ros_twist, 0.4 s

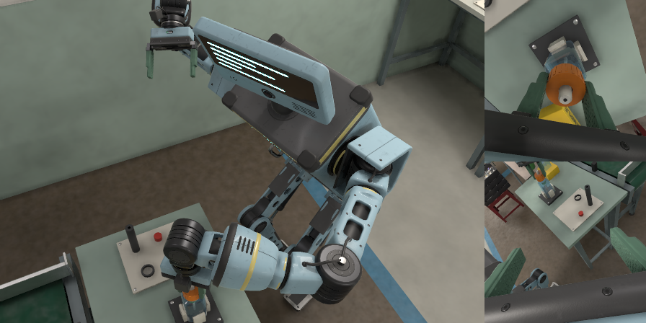R 316 -279 366, 52 60 -60, 68 -72 -13, 110. L 595 168 137, 1 0 -100, -54 84 0, 43. Base. Camera 822 595 1109, -44 -50 -74, -76 65 1

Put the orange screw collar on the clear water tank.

right_twist: {linear: {x: 0.000, y: 0.000, z: 0.000}, angular: {x: 0.00, y: 0.00, z: 0.00}}
right_gripper: {position: 0.110}
left_twist: {linear: {x: 0.000, y: -0.004, z: -0.001}, angular: {x: 0.03, y: 0.01, z: -2.06}}
left_gripper: {position: 0.033}
cmd_vel: {linear: {x: 0.000, y: 0.000}, angular: {z: 0.000}}
